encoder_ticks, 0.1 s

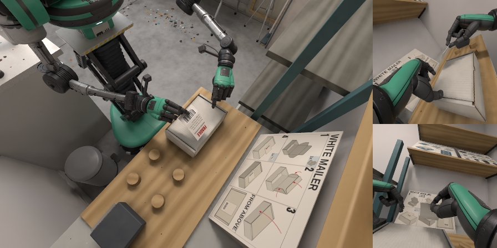R joints 4 10 -22 99 49 11 -18, 566 -52 184, 82 47 -31, 44 -19 88, 0, tips 15 42 123, 17 53 125, 6 45 63, -10 43 56, -22 42 51. L joints 45 35 -44 76 102 -43 -54, 597 85 137, 22 -45 -86, -48 72 -50, 32, tips 15 -14 124, 15 -79 125, 6 -44 74, -10 -40 66, -22 -39 60. Torso joints 360. Base. Camera 752 -286 715, -26 34 -90, 75 66 4
2099,2162,1800,3171,2606,2174,1847,0,15,42,123,17,53,125,6,45,63,-10,43,56,-22,42,51,2557,2441,1551,2908,3208,1561,1432,32,15,-14,124,15,-79,125,6,-44,74,-10,-40,66,-22,-39,60,360,0,0,2048

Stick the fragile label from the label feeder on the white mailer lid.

2100,2149,1762,3133,2588,2221,1849,0,17,50,120,18,44,121,6,45,62,-10,43,56,-21,42,51,2585,2394,1526,2877,3170,1577,1455,32,15,-14,124,15,-79,125,6,-44,74,-10,-40,66,-21,-39,59,360,0,0,2048
